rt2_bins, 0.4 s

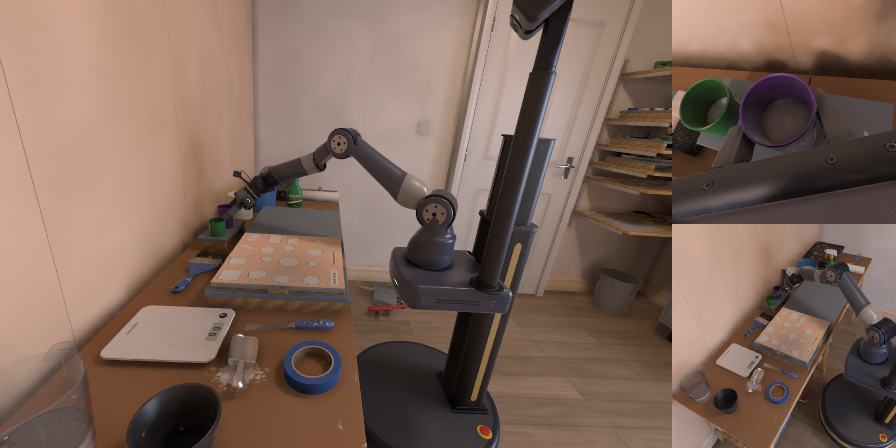R 782 -206 99, 72 31 -62, 40 -92 0, 55. Base. Camera 410 901 484, -4 -94 -34, -100 2 7

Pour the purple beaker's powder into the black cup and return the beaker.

0 128 128 134 128 128 128 141 128 128 128
